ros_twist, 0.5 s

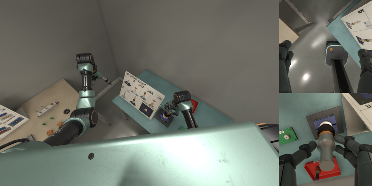R 336 -278 198, 0 0 -100, 86 51 0, 34, tips 0 -26 145, 12 25 146, -12 26 146. L 573 239 311, 0 0 -100, 0 -100 0, 126, tips 0 75 145, 12 -74 147, -12 -74 147. Base. Camera 120 -8 901, 50 -6 -86, -12 -99 0

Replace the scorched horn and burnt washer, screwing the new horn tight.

right_twist: {linear: {x: 0.004, y: -0.002, z: 0.001}, angular: {x: 0.01, y: 0.00, z: 2.11}}
right_gripper: {position: 0.034}
right_thumb: {thumb_x: 0.000, thumb_y: 0.000, thumb_z: 0.000}
right_index: {index_x: 0.000, index_y: 0.000, index_z: 0.000}
right_middle: {middle_x: 0.000, middle_y: 0.000, middle_z: 0.000}
left_twist: {linear: {x: 0.000, y: 0.000, z: 0.000}, angular: {x: 0.00, y: 0.00, z: 0.00}}
left_gripper: {position: 0.126}
left_thumb: {thumb_x: 0.000, thumb_y: 0.000, thumb_z: 0.000}
left_index: {index_x: 0.000, index_y: 0.000, index_z: 0.000}
left_middle: {middle_x: 0.000, middle_y: 0.000, middle_z: 0.000}
cmd_vel: {linear: {x: 0.000, y: 0.000}, angular: {z: 0.000}}
